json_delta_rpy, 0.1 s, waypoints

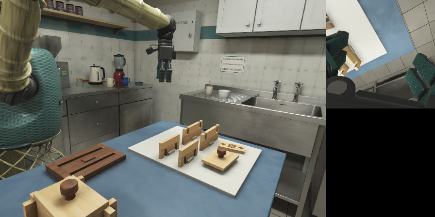R 717 -285 254, 0 0 -100, 9 100 0, 107. Base. Camera 524 -1144 349, 22 94 -25, 98 -21 4

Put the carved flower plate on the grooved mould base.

{"arm": {"position": {"x": 50.1, "y": -51.9, "z": -30.0}, "rotation": {"roll": -0.3, "pitch": -0.4, "yaw": -6.7}, "grip": 0.74}, "base": {"forward": -0.1, "left": 0.0, "turn_left": 0.0}}
